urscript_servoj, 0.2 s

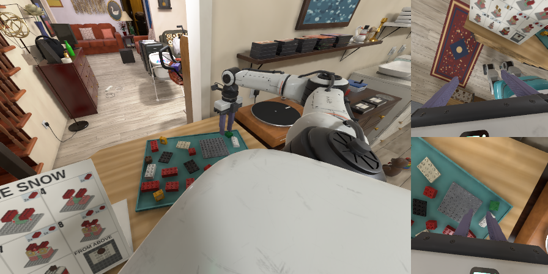R joints 107 97 -112 84 89 -85 10, 318 -633 80, 0 1 -100, -38 -92 -1, 40. L joints -2 128 44 120 -37 99 -129, 269 258 382, 0 0 -100, 0 -100 0, 128. Torso joints 375. Base. Head -60 40. Camera 112 -74 533, 38 -66 -65, -87 -50 0
servoj([1.8650, 1.7012, -1.9490, 1.4702, 1.5538, -1.4859, 0.1707]) # right
rq_move(176) # right
servoj([-0.0415, 2.2279, 0.7762, 2.0874, -0.6445, 1.7250, -2.2589]) # left
rq_move(0) # left
set_torso([0.375])
set_base([0.000, 0.000, 0.0000])
set_head([-1.0509, 0.7014])

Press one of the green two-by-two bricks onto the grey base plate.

servoj([1.8189, 1.6455, -1.9823, 1.2773, 1.6071, -1.4081, 0.0430]) # right
set_head([-1.0492, 0.7013])
